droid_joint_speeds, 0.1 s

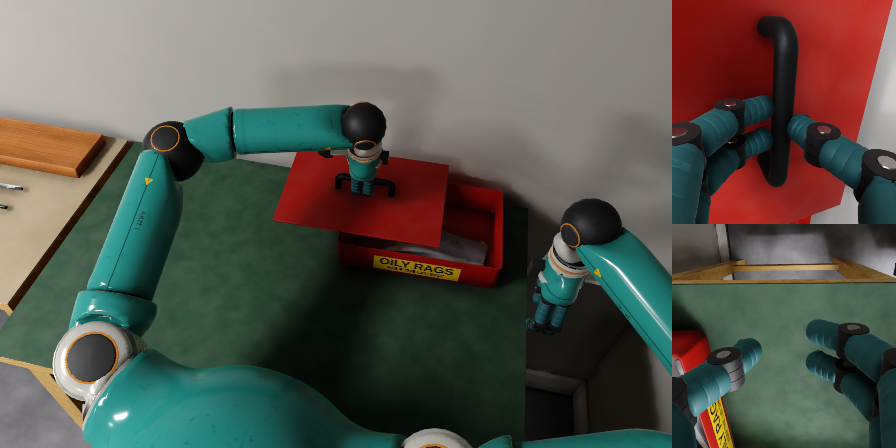R joints 132 103 -80 118 -70 95 38, 440 -334 144, 9 1 -100, -99 -13 -9, 28, tips 0 -23 145, 12 22 146, -12 22 147. L joints 139 43 -85 81 -94 86 77, 632 22 150, 43 7 -90, 89 13 43, 7, tips 0 10 144, 12 -14 147, -12 -14 146. Torso joints 337. Base. Camera -141 -179 924, 62 21 -75, 33 -94 1

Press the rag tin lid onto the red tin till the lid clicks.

[0.02, 0.00, 0.01, 0.00, 0.01, 0.02, 0.01, 0.78, 0.000, 0.000, 0.000, 0.000, 0.000, 0.000, 0.000, 0.000, 0.000, 0.15, -0.69, -0.12, -0.76, 0.09, -0.10, -0.07, 1.00, 0.000, 0.000, 0.000, 0.000, 0.000, 0.000, 0.000, 0.000, 0.000, -0.005, 0.000, 0.000, 0.00]
